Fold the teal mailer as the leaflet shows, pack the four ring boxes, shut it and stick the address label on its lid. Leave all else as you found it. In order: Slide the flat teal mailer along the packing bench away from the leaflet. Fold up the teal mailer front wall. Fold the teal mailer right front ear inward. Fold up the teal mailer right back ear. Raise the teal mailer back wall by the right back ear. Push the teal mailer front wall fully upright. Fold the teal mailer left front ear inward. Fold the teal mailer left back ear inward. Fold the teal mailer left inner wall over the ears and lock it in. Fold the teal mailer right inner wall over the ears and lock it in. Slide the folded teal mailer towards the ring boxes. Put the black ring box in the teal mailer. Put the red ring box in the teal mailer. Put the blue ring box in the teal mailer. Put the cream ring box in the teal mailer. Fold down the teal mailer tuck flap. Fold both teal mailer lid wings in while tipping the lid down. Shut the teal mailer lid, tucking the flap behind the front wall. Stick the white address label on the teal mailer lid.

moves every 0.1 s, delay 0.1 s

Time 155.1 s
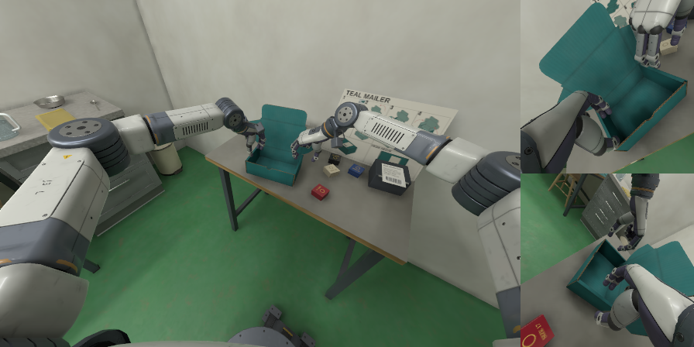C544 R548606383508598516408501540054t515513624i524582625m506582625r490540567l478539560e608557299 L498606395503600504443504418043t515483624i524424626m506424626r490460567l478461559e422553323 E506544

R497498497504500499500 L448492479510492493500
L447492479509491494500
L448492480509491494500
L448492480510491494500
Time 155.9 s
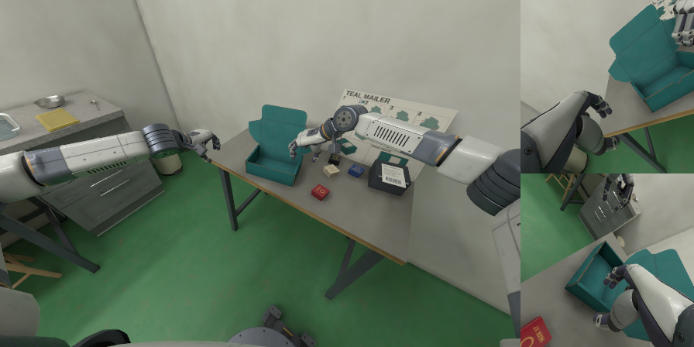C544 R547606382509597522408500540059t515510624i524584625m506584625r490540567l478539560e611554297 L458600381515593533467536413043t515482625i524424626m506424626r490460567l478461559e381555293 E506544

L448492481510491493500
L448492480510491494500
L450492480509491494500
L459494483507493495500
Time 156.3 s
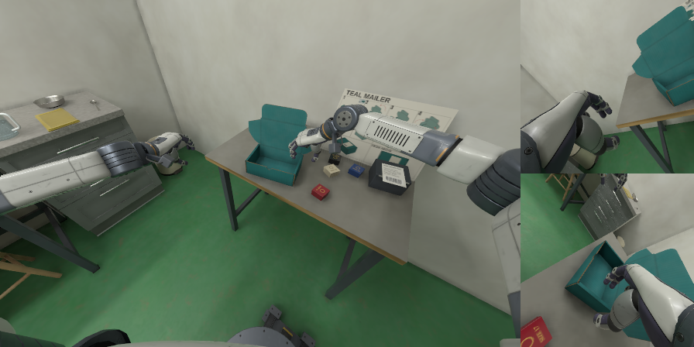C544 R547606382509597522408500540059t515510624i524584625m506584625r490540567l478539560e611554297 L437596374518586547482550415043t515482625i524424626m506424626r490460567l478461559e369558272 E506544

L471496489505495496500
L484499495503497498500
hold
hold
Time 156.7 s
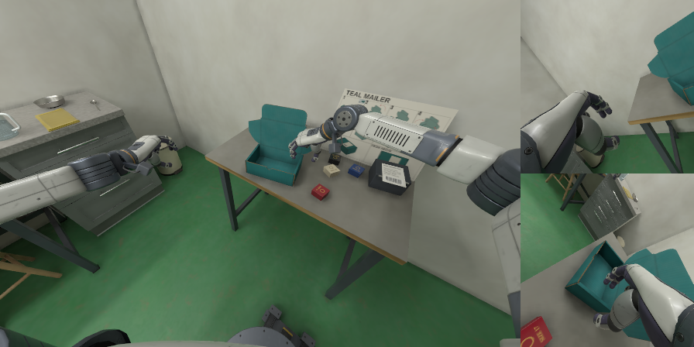C544 R547606382509597522408500540059t515510624i524584625m506584625r490540567l478539560e611554297 L427594370519582554490556418043t515482625i524424626m506424626r490460567l478461559e365557259 E506544

hold
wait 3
R500499499
R500498497
R500498497
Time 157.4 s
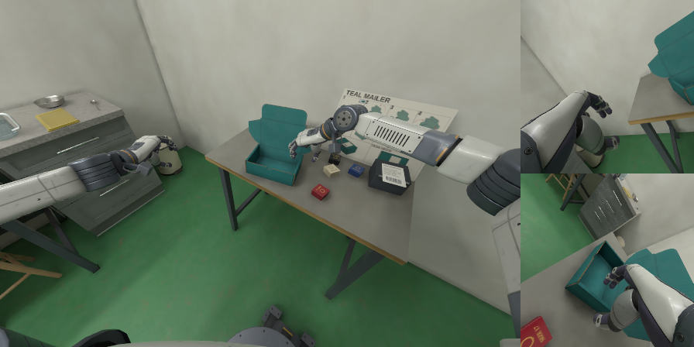C544 R547606382509597522408500540059t515510624i524584625m506584625r490540567l478539560e611554297 L427594370519582554490556418043t515482625i524424626m506424626r490460567l478461559e365557259 E506544

L500500499
hold
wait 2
R499500500
R498500499 B501499499
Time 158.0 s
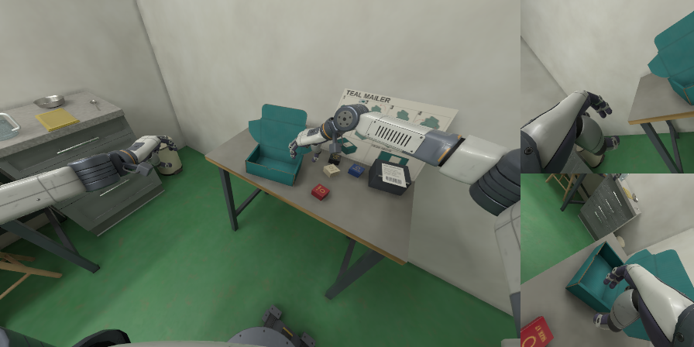C544 R547605381509597522408500540059t515510624i524584625m506584625r490540567l478539560e611554297 L427594370519582554490556418043t515482625i524424626m506424626r490460567l478461559e365557259 E506544

R496500498 B503498499
R494500496500499500500 B505497498
R491500495 B507496497
R489500493 B509496495
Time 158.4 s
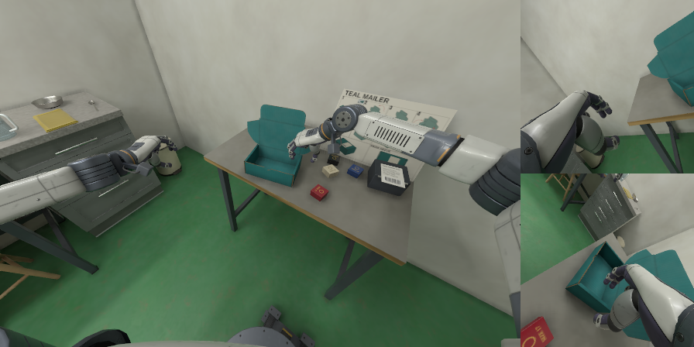C544 R545605380509597522408500539059t515510624i524584625m506584625r490540567l478539560e611554297 L427594370519582554490556418043t515482625i524424626m506424626r490460567l478461559e365557258 E506544

R487500492500499500500 B510495495
R485500491 B511493494
R484500489500498500500 B513493494
R485500488 B514493493
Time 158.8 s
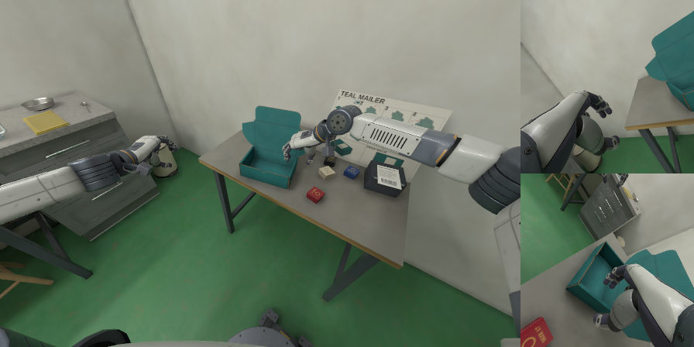C544 R540605377509597522408500538059t515510624i524584625m506584625r490540567l478539560e610553297 L427594370519582554490556418043t515482625i524424626m506424626r490460567l478461559e365557258 E506544

R482501488 B514492493
R482500487500499500500 B515492493
R482499486500498500500 B515493493
R482500487500498500500 B515492493
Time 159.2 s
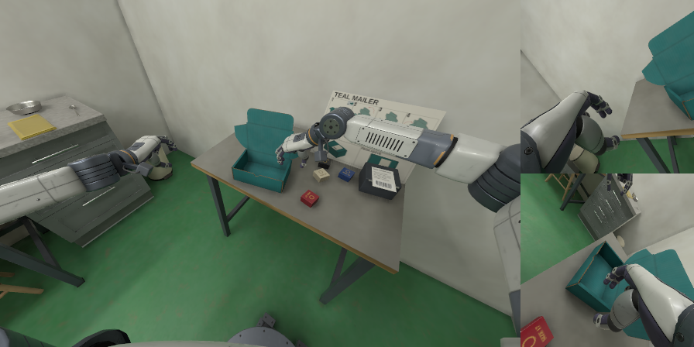C544 R533605372509597522407500537059t515510624i524584625m506584625r490540567l478539560e609552297 L427594370519582554490556418043t515482625i524424626m506424626r490460567l478461559e365557258 E506544

R482501487500498500500e495493503 B514492493
R484500487e495494503 B514493493
R485500488500499500500e495495503 B513494493
R486500489 B512494494
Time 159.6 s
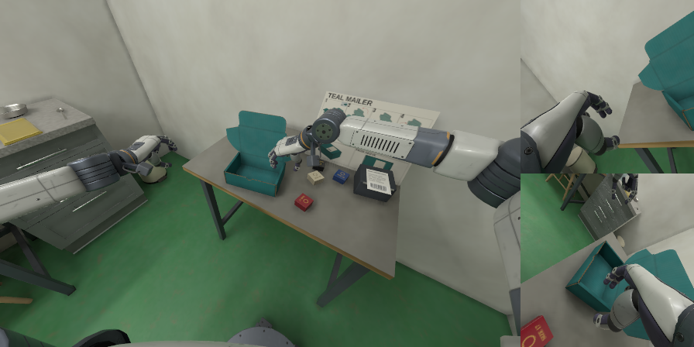C544 R526604367509597523406500535059t515510624i524584625m506584625r490540567l478539560e608550298 L427594370519582553490556418043t515482625i524424626m506424626r490460567l478461559e365557258 E506544

R488500490500499500500 B511495495
R490499491 B510496496
R491500493500499500500 L500500500 B507497497
R493500495 B505497498
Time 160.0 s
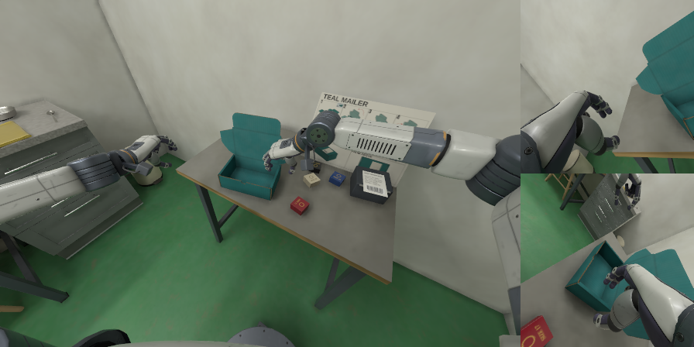C544 R522605364508597523406500534059t515510624i524584625m506584625r490540567l478539560e607549299 L427594370519582553490556418043t515482625i524424626m506424626r490460567l478461559e365557258 E506544

R496500496500499500500 B503498498
hold
hold
hold
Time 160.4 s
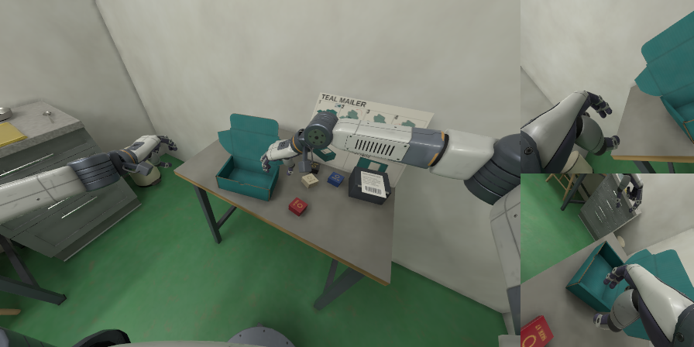C544 R520605362508597523406500533059t515510624i524584625m506584625r490540567l478539560e607549300 L427594370519582553490556418043t515482625i524424626m506424626r490460567l478461559e365557259 E506544

E499500
E490500
E477498
R500500500 E470498
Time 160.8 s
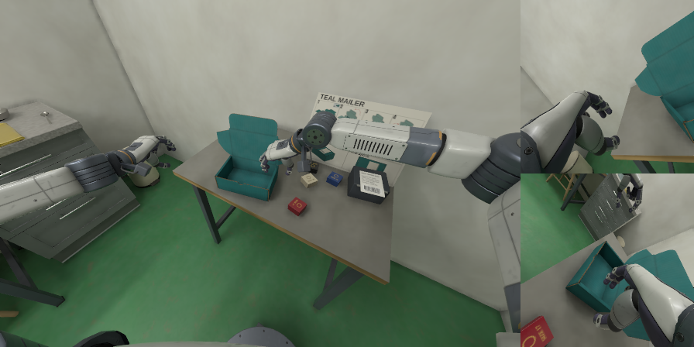C544 R518605363508597523405500531059t515510624i524584625m506584625r490540567l478539560e606549301 L425594369518582554491556418043t515482625i524424626m506424626r490460567l478461559e365557256 E505544

E475498
hold
hold
hold
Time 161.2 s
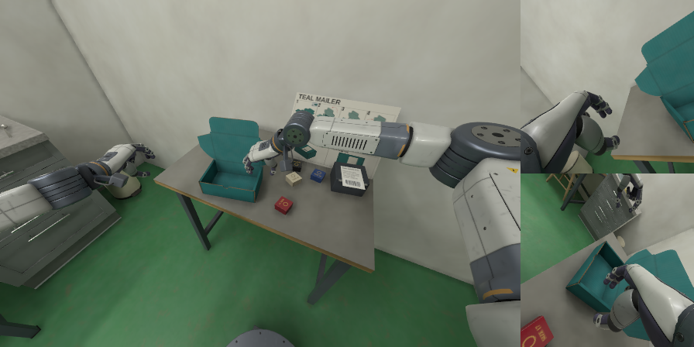C543 R505605363505597523402500522059t515510624i524584625m506584625r490540567l478539560e598549311 L412594360513582555499556417043t515482625i524424626m506424626r490460567l478461559e363557243 E500543

hold
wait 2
R511502499t500499500i500501500m500501500
R524503499501501500500t500497500i500502500m500503500
R538505499
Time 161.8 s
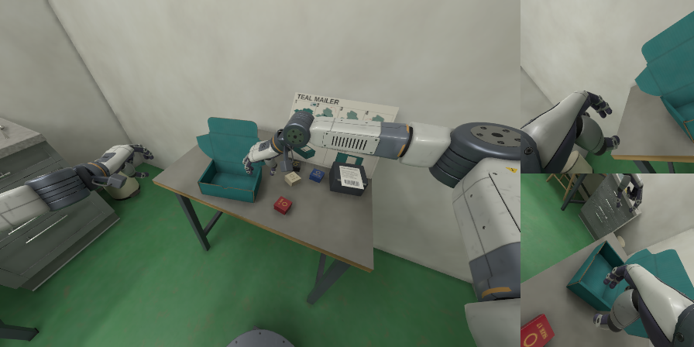C543 R507605363506597524402500522060t515509624i524585625m506584625r490540567l478539560e599549311 L411594360512582555499556417043t515482625i524424626m506424626r490460567l478461559e363557242 E500543

R545506498502502500500t500497500i500503500m500503500
R548507499e534504477
R547506502502502499500t500498500e531502477
R540504511e520503484
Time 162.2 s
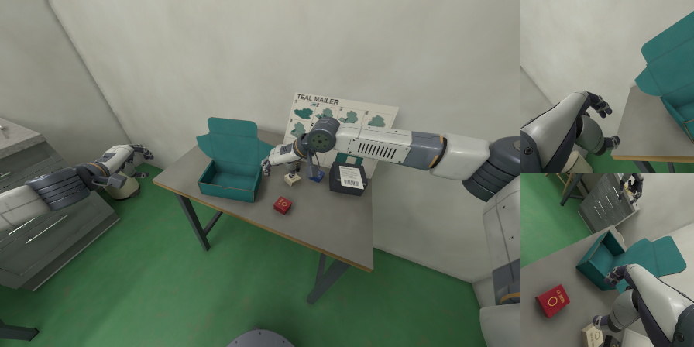C543 R524608363506596526403500524066t515506624i524587625m506588625r490540567l478539560e611552303 L411594360512582555499556417043t515482625i524424626m506424626r490460567l478461559e363558242 E500543

R533504520501501499500e511505491
R525503533501501499500
R518502541501502499500
R513502547
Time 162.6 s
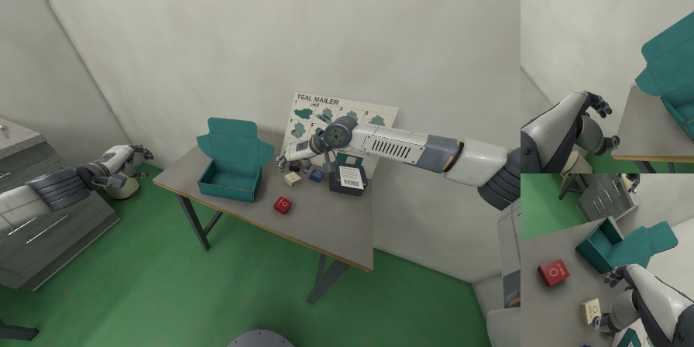C543 R536609372507596527403500525067t515505624i524588625m506588625r490540567l478539560e616553299 L411594360512582555499556417043t515482625i524424626m506424626r490460567l478461559e363557242 E500543

R512501548501501500500
R512501549502501500500e476508518
R513501547e474505518
R511508542502501499500
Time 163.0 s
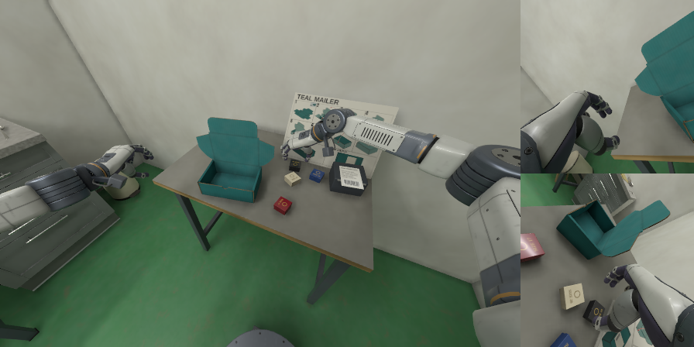C543 R541609390508596528404500527067t515505624i524588625m506588625r490540567l478539560e609557305 L411594360512582555499556417043t515482625i524424626m506424626r490460567l478461559e363557242 E500543

R509515532
R505522519
R503522508
R501515501
